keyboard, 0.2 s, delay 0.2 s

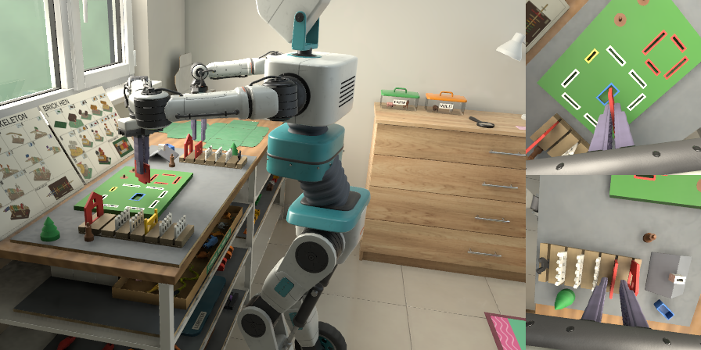R -228 534 1880, 0 100 0, -98 0 18, 25. L -350 523 1444, 0 100 -1, 70 0 71, 5. Base. Camera 641, 2 34 94, 100 -5 0

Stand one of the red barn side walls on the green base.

L> d11 f11 w41 q12 x5
